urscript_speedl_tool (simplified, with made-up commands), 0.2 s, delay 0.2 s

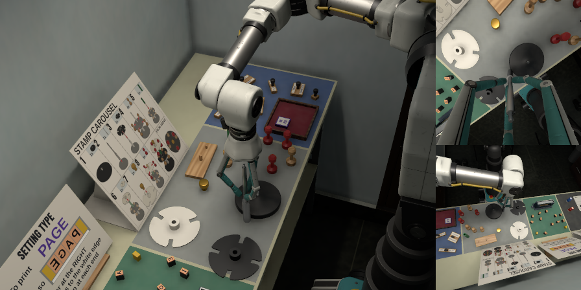R 22 1025 876, 1 100 0, 100 -1 -2, 13, tips 0 -11 200, 14 8 200, -10 6 200. Base. Camera 1140, -3 70 71, 100 4 0

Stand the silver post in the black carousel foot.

speedl(in_tool([0.003, -0.001, 0.003, 0.00, 0.00, 0.00]), a=5)
rq_move(237)
set_thumb([0.000, 0.000, 0.000])
set_index([0.000, 0.000, 0.000])
set_middle([0.000, 0.000, 0.000])
set_base([0.000, 0.000, 0.00])
